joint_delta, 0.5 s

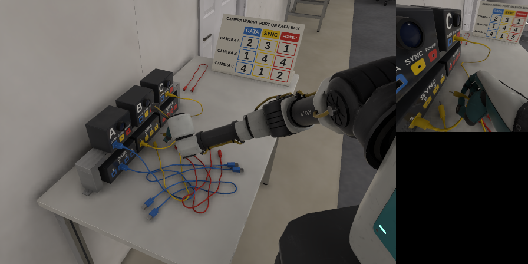R joints -13 51 69 4 -60 144, 289 -741 26, 41 -29 -86, -57 -82 0, 1, tips 17 35 106, 19 56 108, 6 45 63, -10 43 56, -22 42 51. Torso joints 452. Base. Camera 339 120 722, -15 -77 -62, -98 18 1

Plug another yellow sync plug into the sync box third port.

R574470427474526456499t501511495i502489494m500500500r500500500l500500500 B500500500
